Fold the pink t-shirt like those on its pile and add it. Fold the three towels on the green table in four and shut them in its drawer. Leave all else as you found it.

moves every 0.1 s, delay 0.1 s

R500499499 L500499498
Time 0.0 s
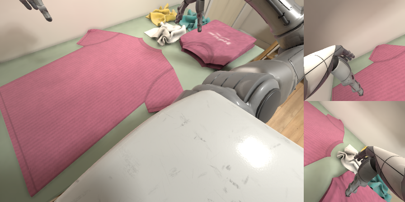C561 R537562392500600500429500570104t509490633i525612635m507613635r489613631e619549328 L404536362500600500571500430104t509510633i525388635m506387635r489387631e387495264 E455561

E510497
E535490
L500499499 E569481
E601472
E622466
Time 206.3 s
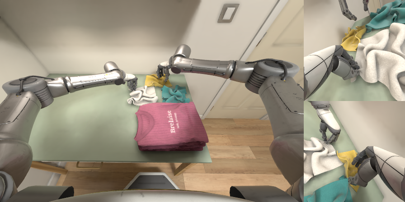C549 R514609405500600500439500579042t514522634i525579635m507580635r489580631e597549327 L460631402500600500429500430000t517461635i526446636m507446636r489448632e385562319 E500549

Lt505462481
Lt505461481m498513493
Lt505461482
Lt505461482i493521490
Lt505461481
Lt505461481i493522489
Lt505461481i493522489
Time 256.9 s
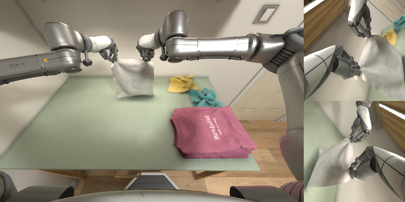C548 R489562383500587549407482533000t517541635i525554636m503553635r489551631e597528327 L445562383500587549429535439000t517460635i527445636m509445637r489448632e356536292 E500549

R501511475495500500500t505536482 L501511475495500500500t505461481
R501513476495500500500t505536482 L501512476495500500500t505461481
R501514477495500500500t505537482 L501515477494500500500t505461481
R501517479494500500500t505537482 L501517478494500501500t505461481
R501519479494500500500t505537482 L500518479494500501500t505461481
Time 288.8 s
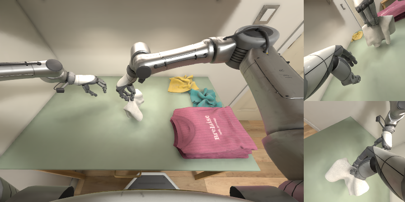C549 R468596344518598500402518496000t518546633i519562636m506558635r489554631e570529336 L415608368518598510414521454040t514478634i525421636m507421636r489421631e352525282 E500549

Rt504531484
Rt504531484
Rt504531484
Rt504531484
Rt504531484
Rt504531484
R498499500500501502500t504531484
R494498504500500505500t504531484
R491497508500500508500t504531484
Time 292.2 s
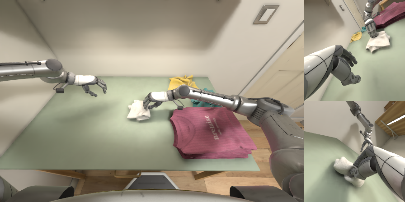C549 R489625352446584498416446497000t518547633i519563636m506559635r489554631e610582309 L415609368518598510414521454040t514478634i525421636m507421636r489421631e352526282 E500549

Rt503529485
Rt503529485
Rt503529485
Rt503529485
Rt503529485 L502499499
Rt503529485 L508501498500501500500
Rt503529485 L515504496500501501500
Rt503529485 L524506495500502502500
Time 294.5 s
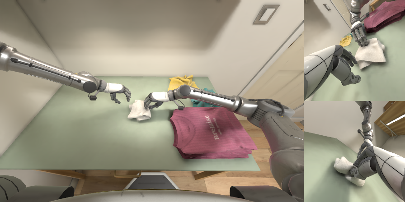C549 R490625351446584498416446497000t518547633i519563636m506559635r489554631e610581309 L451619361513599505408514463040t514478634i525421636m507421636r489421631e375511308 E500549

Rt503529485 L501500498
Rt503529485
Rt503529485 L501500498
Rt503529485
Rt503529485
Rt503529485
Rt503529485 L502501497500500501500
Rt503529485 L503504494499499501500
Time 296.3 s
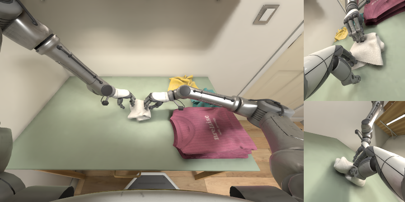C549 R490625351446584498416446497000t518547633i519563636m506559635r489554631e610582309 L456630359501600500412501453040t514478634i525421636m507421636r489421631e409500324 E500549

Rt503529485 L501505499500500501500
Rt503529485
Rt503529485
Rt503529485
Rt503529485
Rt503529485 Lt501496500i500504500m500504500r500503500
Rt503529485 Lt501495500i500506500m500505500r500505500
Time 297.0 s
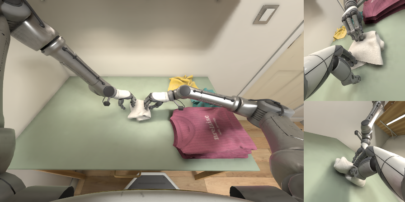C548 R490625351446584498416446497000t518547633i519563636m506559635r489554631e610582309 L457631359501600501412501453039t514477634i525422636m507423635r489421631e410500324 E500549

Rt503529485 Lt501495500m500505500
Rt503529485 Lt501496500i500507500m500505500r500505500
Rt503529485 L498502498t501496500i500507499m500505500r500504500
Rt503529485 Li500503499m500506500r500504500
Rt503529485 Lt501496500m500506500r500504500
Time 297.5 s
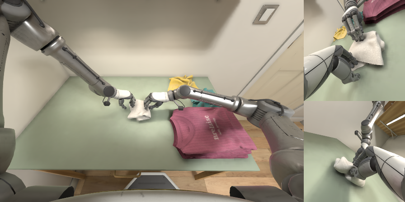C549 R489625351446584498416446497000t518547633i519563636m506559635r489554631e610582309 L457631359501600501412501453026t515470634i525426636m507430636r489429631e410500324 E500549

Rt503529485 Lm500506499r500504500
Rt503529485 Lt501497500i500501500m500506499r500504500
Rt503529485 Lt501496500m500506500r500504500
Rt503529485 Li500501500m500505500r500504500
Rt503529485 Lt501496500i500501500m500505500r500504500
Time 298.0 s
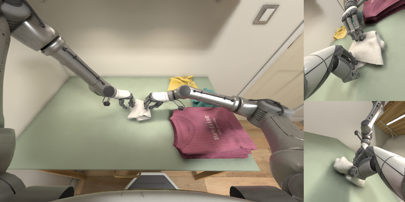C549 R490625351446584498416446497000t518547633i519563636m506559635r489554631e610582309 L457631359501600501412501453017t516465634i525425636m507438636r489435631e410500324 E500549

Rt503529485 Lt501497501m500506500r500505500
Rt503529485 Lt501497500m500506500r500505500
Rt503529485 Lt501496500m500506500r500505500
Rt503529485 Lt501495500m499507499r500505500
Rt503529485 Lr500505500
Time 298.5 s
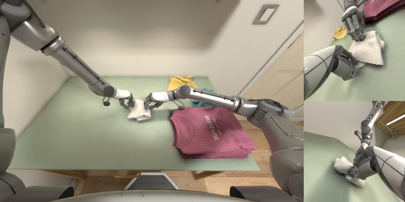C549 R490625351446584498416446497000t518547633i519563636m506559635r489554631e610582309 L457631359501600501412501453008t517459634i525425636m507445636r489442631e410500324 E500549

Rt503529485 Lt501496500r500505500
Rt503529485 Lt501495500r500505500
Rt503529485 Lt501495500
Rt503529485 Lt501494500
Rt503529485 Lt501494499i499503500r500495500
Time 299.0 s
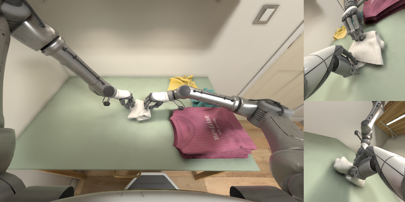C549 R490625351446584498416446497000t518547633i519563636m506559635r489554631e610582309 L457631359501600501412501453003t517456635i525425636m506448636r489449631e410500324 E500549

Rt503529485 Lt502484494i499509498m500505497r500495500
Rt503529485 Lt503473487i498517495m500509495r500496500
Rt503529485 Lt504466481i498521493m499512493
Rt503529485 Lt503474485
Rt503529485 Lt502476486
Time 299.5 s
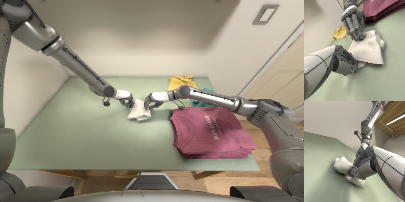C549 R490625351446584498416446497000t518547633i519563636m506559635r489554631e610582309 L456631359500600500412500453000t520443631i525434634m508450634r489444631e410500324 E500549

Rt503529485 Lt502477486m498509495
Rt503529485 Lt502477486
Rt503529485 Lt502477486
Rt503529485 Lt502478487
Rt503529485 Lt502478487
Rt503529485 Lt502478487
Rt503529485 Lt502479487
Rt503529485 Lt502479487
Rt503529485 Lt502479487
Rt503529485 Lt502479487
Rt503529485 Lt502479487
Rt503529485 Lt502479487
Rt503529485 Lt502479487
Rt503529485 Lt502479487
Rt503529485 Lt502479487
Rt503529485 Lt502479487
Rt503529485 L498498499t502479487
Rt503529485 L494496497501499498500t502479487
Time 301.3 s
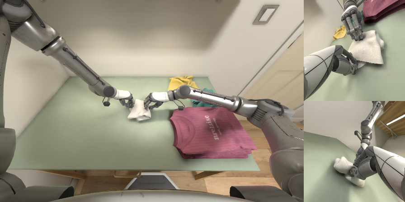C549 R490625351446584498416446497000t518547633i519563636m506559635r489554631e610582309 L456631359500600500412500453000t520441630i525432634m506456631r489444631e410500324 E500549

Rt503529485 L490495496502497497500t502479487
Rt503529485 L485494494502495496500t502479488i498515495
Rt503529485 L483494493502494496500t502479488
Rt503529485 L481494492502493497500t502479488e475501489
Rt503529485 L480495491502493498500t502479488e474502488
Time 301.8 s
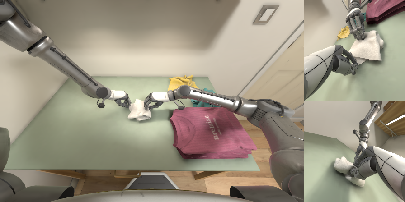C549 R490625351446584498416446497000t518547633i519563636m506559635r489554631e610582309 L450629357506600504416507447000t520440630i525432634m506456631r489444631e400499320 E500549

Rt503529485 L480496489502493498500t502480488e473502487
Rt503529485 L481496488502492498500t500487492i498511496m500497500e474503487
Rt503529485 L481497487502492498500t501496496i499506498m500495501e474504486
Rt503529485 L481497486502492498500t499504500i499501500m500493502e474505485
Rt503529485 L481498485502493498500t498510503i500497502m501493504e473505483
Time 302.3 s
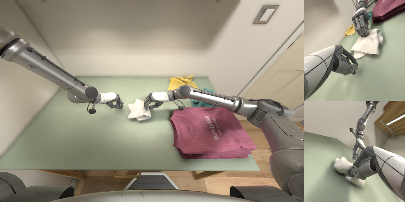C549 R490625351446584498416446497000t518547633i519563636m506559635r489554631e610582309 L440627351509599509424512436000t520441630i525431634m506453631r489444631e386500312 E500549

Rt503529485 L482498485501493498500t498509503i500497501m501494503e475506483
Rt503529485 L483499485501493498500e477506483
Rt503529485 L487498488501495498500t498510503i500502500m500495502r500501500e481505486
Rt503529485 L491499491501496499500i500504500e487505490
Rt503529485 L495499494e493503495
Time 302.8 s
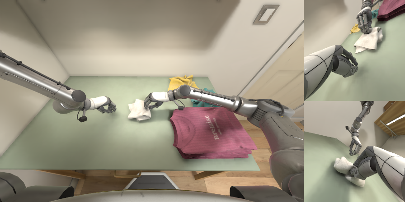C548 R490625351446584498416446497000t518547633i519563636m506559635r489554631e610582309 L431626345511599513433517428000t519448631i525430635m506449633r489444631e375502303 E500549

Rt503529485 Li500505500e497502498
Rt503529485 L500499499i500504500
Rt503529485 Lt499506502i500505500
R500499499t503529485 Lt498510502i500505500
Rt503529485 Li500505500
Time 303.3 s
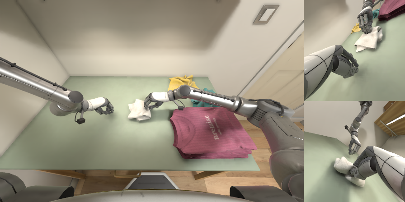C549 R490625351446584498416446497000t518547633i519563636m506559635r489554631e610582309 L430626344511599513434517427000t519450632i525437636m506449633r489445631e374502302 E500549

Rt503529485 Li500505500m500496502
Rt503529485 L500499500t499506500i500506500
Rt503529485 Lt501497499i499503499m500501500
Rt503529485 Lt503483493i498509495m500505497
Rt503529485 Lt506471487i497514492m500509495
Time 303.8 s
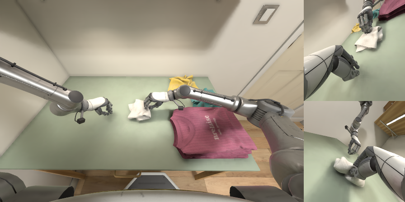C549 R490625351446584498416446497000t518547633i519563636m506559635r489554631e610582309 L430626344511599513434517427000t517459633i524444635m506445635r489445631e374502302 E500549

Rt503529485 Lt506471485i497515492m499508495
Rt503529485 Lt505478489i497512494m499506497
R502499498500501500500t503529485 L503498501500503500500t502491494i499505497m500497499r500494501
R503498498500502500500t503529485 L506497504500506500500t498513501i502490500m500481503r500489500
R505498498500503500500t503529485e506493499 L510495507500509500500t495528503i502480502m501477503r500476501
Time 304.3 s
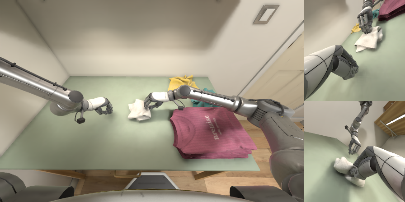C549 R490625351446584498416446498000t518547633i519563636m506559635r489554631e611581309 L431626345512599512432517429000t519451630i523441634m506448632r489442632e374502302 E500549

R507497497500504500500t503529485 L514495509500512499500t495529504i501483502r500482500
R508497496501505500500t503529485 L516494511500515499500t497518502i501486501m501487501r500488500
R508497496501505500500t503529485 L516493511500516500500
R508496496500505500500t503529485 L517493512501516500500i500497500m500495500
R508496496500505500500t503529485 L517493512501516500500t500499501
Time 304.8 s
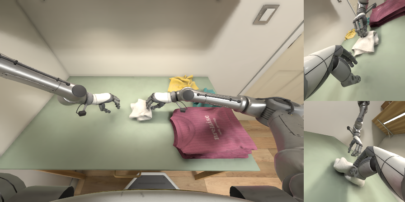C549 R493624350446584503416446504000t518547633i519563636m506559635r489554631e616575307 L438624350514599509416517448042t514479633i525420636m507422636r489421632e372506303 E500549

R508497496500505500500t503529485 L517494512500516499500
R508497496500506500500t503529485 L516493512500515499500
R508496497500506500500t503529485e508493495 L515493512501515499500i500501500
R507496496500505501500t503530485e508502491 L516493512501515499500t500499500i500501499
R507497495500504501500t503530485e507511488 L515494511500514499500
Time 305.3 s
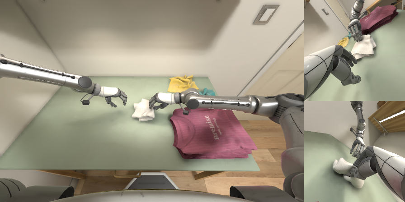C549 R498622350447585508416447513000t518547633i519563636m506559635r489554631e621570304 L447621357516599505405517474041t514478634i525421636m506421635r489421632e366522302 E500549

R505496495500504501500t503529485e506516486 L514495509500512499500
R504497496500503500500t503530484 L511496506500509500500
R503498497501502500500t503530484 L508497504500507500500
Rt503530484 L504497502
R500499499500501500500t503530484
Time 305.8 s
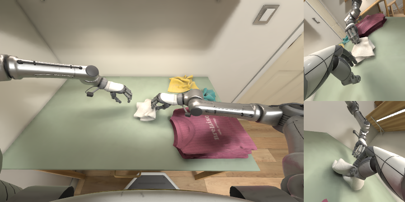C549 R500621348447584511417446517000t518547633i519563636m506559635r489554631e624576299 L452619361517599501402517491040t514478634i525421635m506421635r489421632e368529306 E500549

Rt503530485
Rt503530485
Rt503530484
Rt503530484
R499500498t503530484
Rt503530484
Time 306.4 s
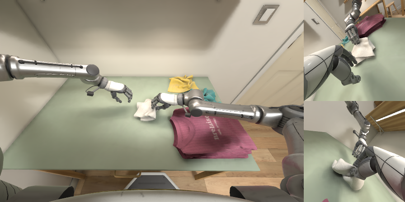C549 R500621348448584511417446518000t518547633i519563636m506559635r489554631e623577299 L452619361517598501402517491040t514478634i525421635m506421635r489421632e368529306 E500549

Rt503530484
Rt503530484
Rt503530484
Rt503530484
Rt503530484 Le499507500
Rt503530484 Le494517496
R499499499t503530484 L500500499e492526495
